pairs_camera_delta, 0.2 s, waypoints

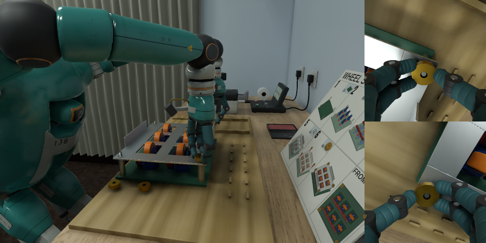R 46 79 563, 3 96 29, -28 -27 92, 18, tips 0 -18 145, 12 19 146, -12 16 145. L 106 -4 825, 5 96 29, 99 -8 10, 18, tips 0 18 144, 12 -18 146, -12 -17 146. Base. Camera 1083, -4 -96 -29

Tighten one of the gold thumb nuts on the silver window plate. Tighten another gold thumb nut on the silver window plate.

R: position x=-1 y=-2 z=+1 rotation rx=+1.1 ry=+28.5 rz=+8.4 grip=-14 thumb thumb_x=+0 thumb_y=+22 thumb_z=-11 index index_x=+0 index_y=-19 index_z=-8 middle middle_x=+0 middle_y=-15 middle_z=-6 | L: position x=+0 y=+0 z=+0 rotation rx=+1.2 ry=+28.5 rz=+8.4 grip=-14 thumb thumb_x=+0 thumb_y=-21 thumb_z=-9 index index_x=+0 index_y=+18 index_z=-6 middle middle_x=+0 middle_y=+16 middle_z=-6 | base forward=+0 left=+0 turn_left=+0.0
